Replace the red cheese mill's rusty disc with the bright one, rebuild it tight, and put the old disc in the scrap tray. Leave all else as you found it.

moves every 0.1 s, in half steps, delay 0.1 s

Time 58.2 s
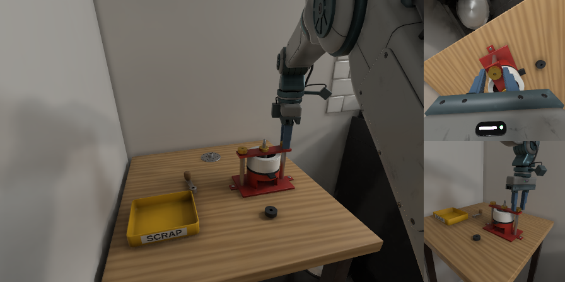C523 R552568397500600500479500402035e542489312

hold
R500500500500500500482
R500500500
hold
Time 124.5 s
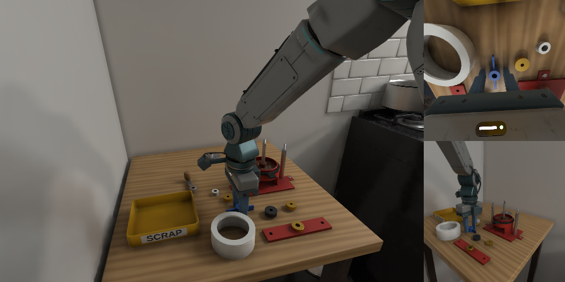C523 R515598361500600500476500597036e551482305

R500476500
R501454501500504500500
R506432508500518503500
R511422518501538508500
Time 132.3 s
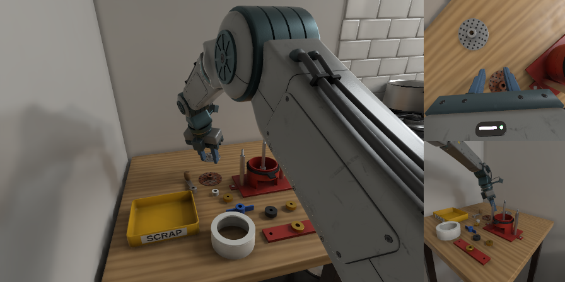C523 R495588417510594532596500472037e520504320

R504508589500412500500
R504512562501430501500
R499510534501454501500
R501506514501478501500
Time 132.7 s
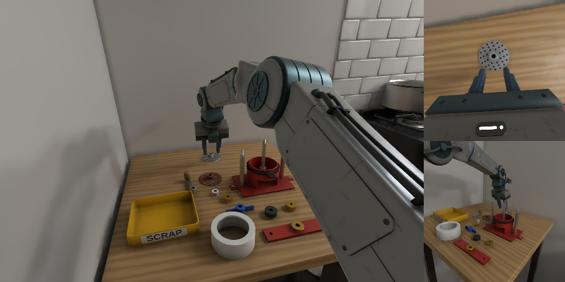C523 R496589431493594533598500522037e529518330

hold
hold
R500498500500500500500
hold
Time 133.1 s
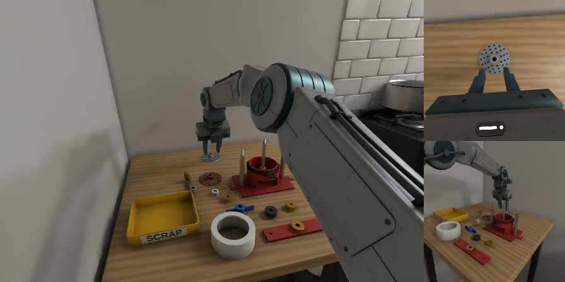C523 R496590431492594533597500525037e529519330

hold
B504500500
B513500500
R499502501 B522500500
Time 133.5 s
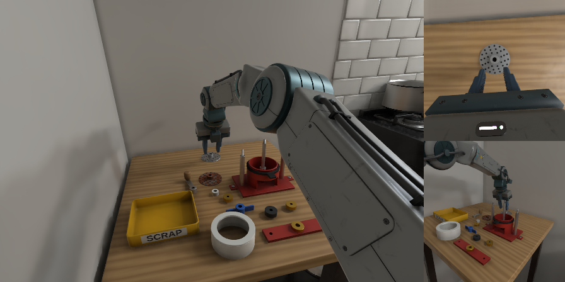C523 R495589434491594533597500525037e529519332

B522500500
hold
hold
hold
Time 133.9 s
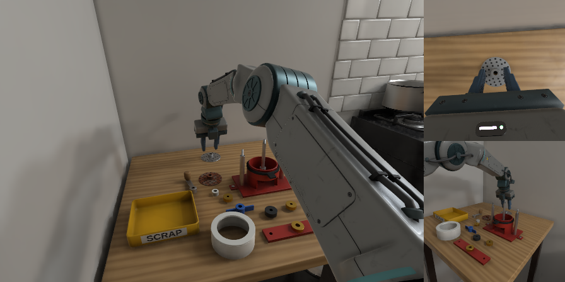C523 R494589438492594533597500525037e527519337

hold
hold
hold
hold
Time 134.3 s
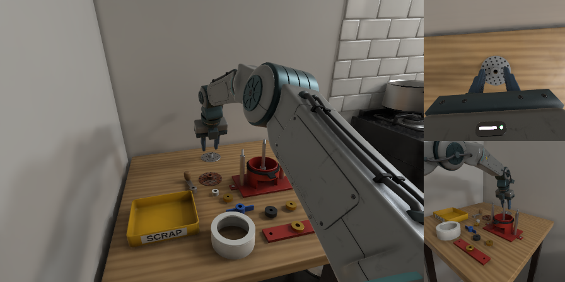C523 R494590439492594533597500525037e528519337

R500502500
R501516499
R501530499
R503536500
R503530500
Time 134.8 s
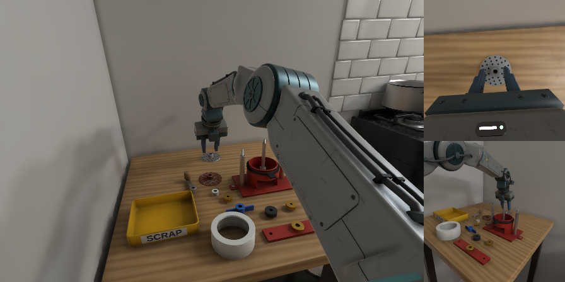C523 R494594438492594533597500525037e528520338

R501518499
R500506500
hold
R500500500500500500474
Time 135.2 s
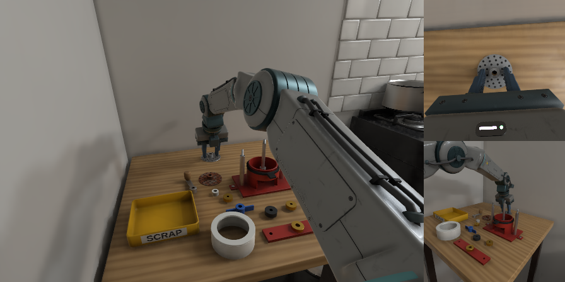C523 R494597438492594533597500525037e528521338

hold
hold
hold
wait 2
R500484500
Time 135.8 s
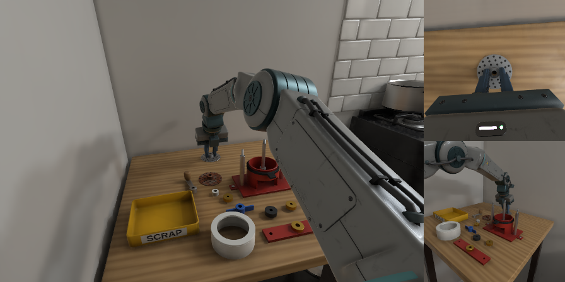C523 R494597438491594533597500525020e528521338

R503468497
R512444487
R527432470
R540424455
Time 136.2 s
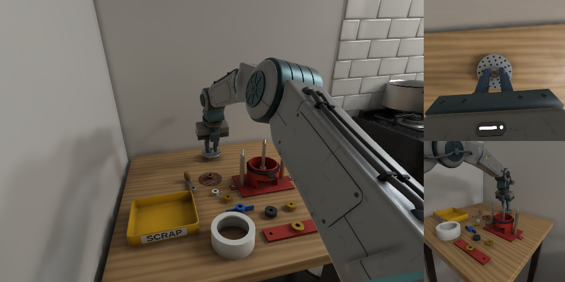C523 R497588436492594533597500525020e530513335

R548426446
R553430440499502501500
R556432437
R558436434
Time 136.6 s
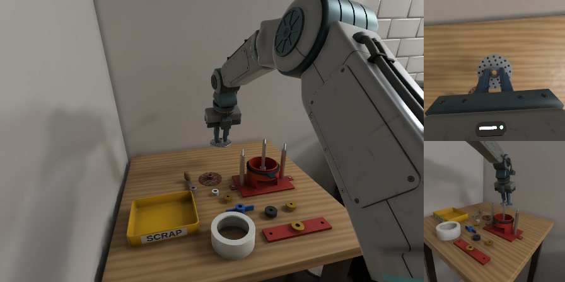C523 R507573424491594534597500524020e539494324

R558440434
R560442433
R561444431499502499500
R562448430
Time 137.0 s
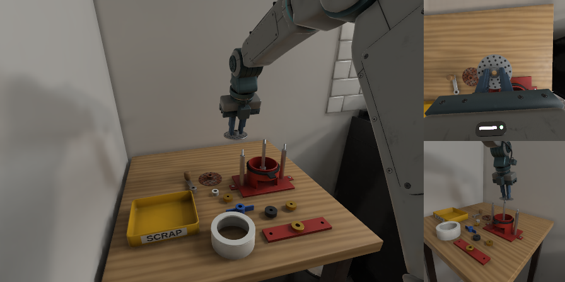C523 R521560409492594534597500523020e546479310

R562456430
R561466431
R557480436
R541500454
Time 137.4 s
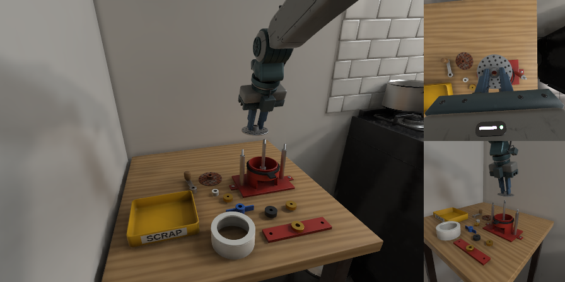C523 R532554397492594534597500523020e550470295

R523514475
R508514491
R503506497
R501500499500502500500
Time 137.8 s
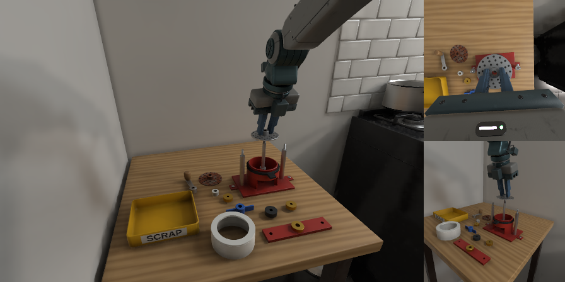C523 R535556393492594533597500523020e551469293

hold
hold
R500506500
R500514500
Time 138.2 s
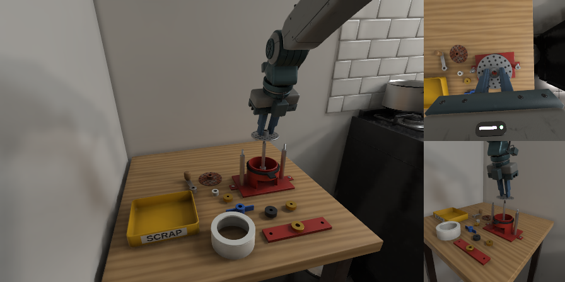C523 R535557393493594533597500522020e551469293

R499524501
R500528500
R500524500
R501516501
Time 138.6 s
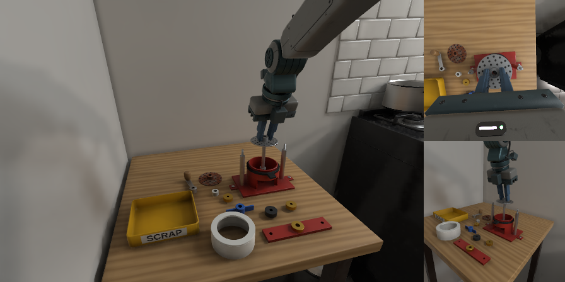C523 R535562394492594533597500522020e551470295

R500508500
R501506499
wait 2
R501504499
R504502498
hold
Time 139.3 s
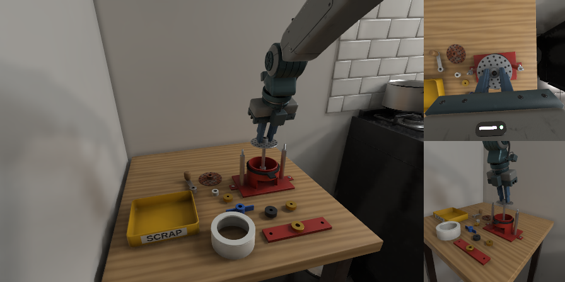C523 R535562394492594534597500522020e551470295

R503502500
R500500503
R499500501
R499500501
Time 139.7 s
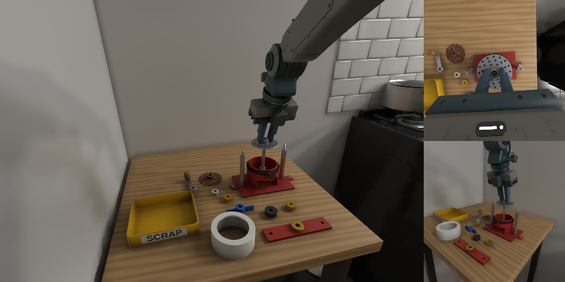C523 R535563394492594533597500522020e552470295

R497500500
hold
R499500499
R500500497
hold
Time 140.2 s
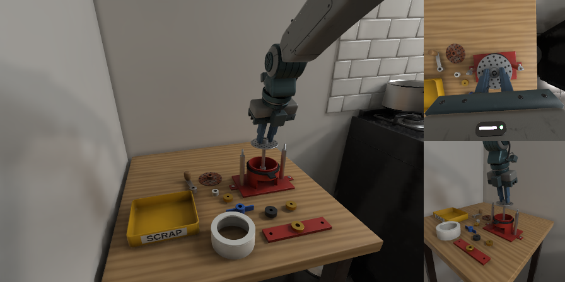C523 R535563393493594533597500522020e551470295

R501500499
R503500500
hold
R500502500
hold
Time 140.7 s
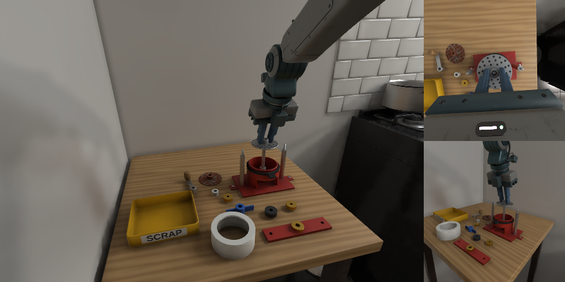C523 R535563393492594533597500522020e552470295

hold
hold
R500514500
R500532500
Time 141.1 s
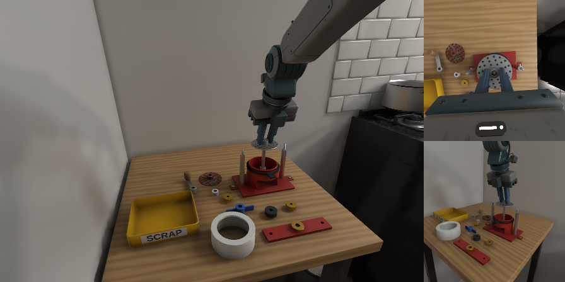C523 R535564393493594533597500522020e552470296

R500556500e511514523
R499568499
R499570499
R497560500
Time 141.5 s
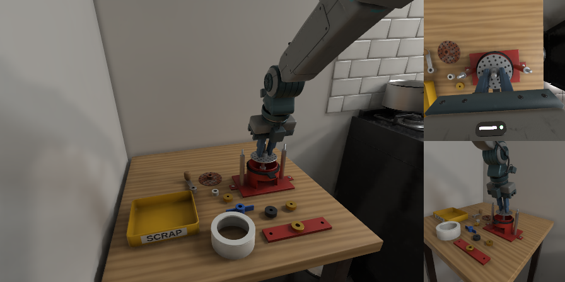C523 R535579394493594533597500522020e553474301

R499540499
R500520500501498501500
R500508500
hold
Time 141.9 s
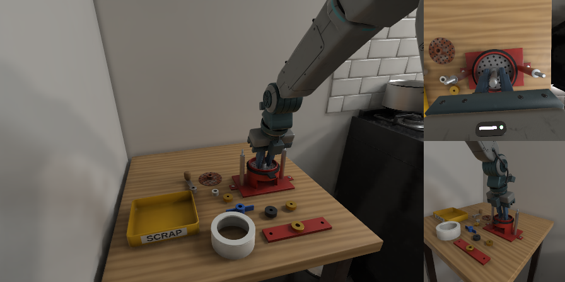C523 R535582394492594534597500523020e553476304

hold
R500502500500500500514
hold
hold
hold
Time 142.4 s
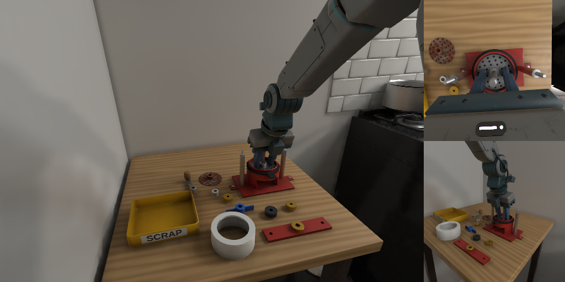C523 R535583394492594534597500523034e553476304

R500492500
R500480500
R500456500
R500430500
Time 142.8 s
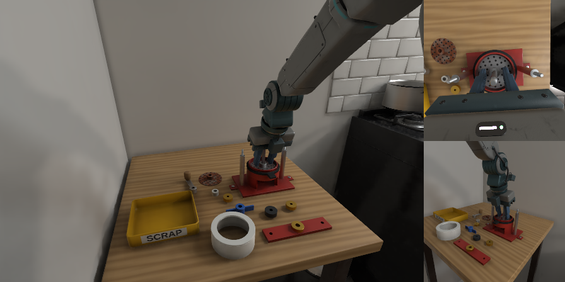C523 R535579394492594534597500523034e553474302

R500412500
R500408500
R494418495496490499504
R488432484493472499500
